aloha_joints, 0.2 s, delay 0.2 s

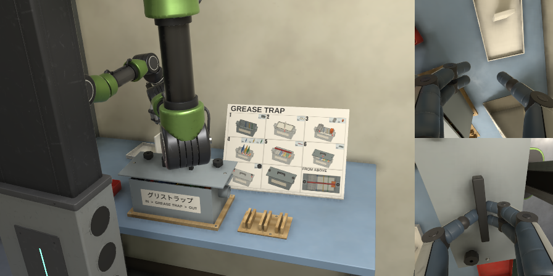R joints -38 -10 106 -20 -67 -144, 382 -23 187, -9 -1 -100, -99 -9 9, 7, tips 0 -15 143, 12 9 146, -12 9 145. L joints -5 17 77 11 -58 162, 628 158 203, -5 2 -100, 94 -35 -5, 39, tips 0 28 145, 12 -28 147, -12 -28 147. Torso joints 831. Base. Camera -701 -666 831, 82 40 -42, 41 -91 -6
[-0.089, 0.300, 1.336, 0.187, -1.012, 2.821, 0.31, 0.000, 0.028, 0.145, 0.012, -0.028, 0.147, -0.012, -0.028, 0.147, -0.659, -0.180, 1.858, -0.344, -1.164, -2.519, 0.06, 0.000, -0.015, 0.143, 0.012, 0.009, 0.146, -0.012, 0.009, 0.145, 0.831, 0.000, 0.000, 0.000]

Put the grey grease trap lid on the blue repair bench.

[-0.089, 0.300, 1.336, 0.187, -1.012, 2.821, 0.31, 0.000, 0.029, 0.145, 0.012, -0.028, 0.147, -0.012, -0.028, 0.147, -0.639, -0.191, 1.937, -0.336, -1.227, -2.541, 0.00, 0.000, 0.014, 0.126, 0.012, -0.017, 0.132, -0.012, -0.014, 0.132, 0.831, 0.000, 0.000, 0.000]
